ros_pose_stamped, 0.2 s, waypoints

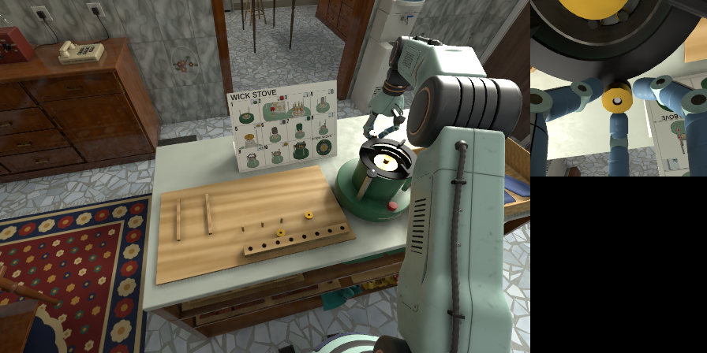R 575 -290 1029, 0 0 -100, 65 76 0, 31, tips 0 -24 146, 20 11 146, -20 12 147. Base. Head -12 50. Camera 47 194 1534, 63 -13 -77, -21 -98 0
pose: {position: {x: 0.5754, y: -0.2899, z: 1.0290}, orientation: {x: 0.346, y: 0.938, z: -0.001, w: 0.001}}
gripper: {position: 0.0307}
thumb: {thumb_x: 0.0000, thumb_y: -0.0236, thumb_z: 0.1465}
index: {index_x: 0.0200, index_y: 0.0113, index_z: 0.1461}
middle: {middle_x: -0.0202, middle_y: 0.0121, middle_z: 0.1468}
base: {forward: 0.0000, left: 0.0000, turn_left: 0.000}
head: {pan: -0.211, tilt: 0.872}

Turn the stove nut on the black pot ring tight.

pose: {position: {x: 0.5753, y: -0.2900, z: 1.0291}, orientation: {x: 0.096, y: 0.995, z: -0.001, w: -0.001}}
gripper: {position: 0.0309}
thumb: {thumb_x: 0.0000, thumb_y: -0.0237, thumb_z: 0.1465}
index: {index_x: 0.0200, index_y: 0.0113, index_z: 0.1460}
middle: {middle_x: -0.0201, middle_y: 0.0120, middle_z: 0.1468}
